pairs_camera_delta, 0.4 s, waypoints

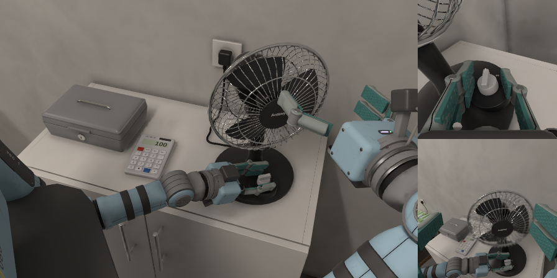R 161 -59 533, -27 -60 75, 94 -2 33, 120. L 129 92 909, 85 -5 53, 36 77 -52, 40. Camera 743, 1 -74 -68

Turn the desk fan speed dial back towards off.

R: position x=+0 y=+0 z=+0 | L: position x=+0 y=+1 z=+1 rotation rx=+0.0 ry=+1.9 rz=+1.8
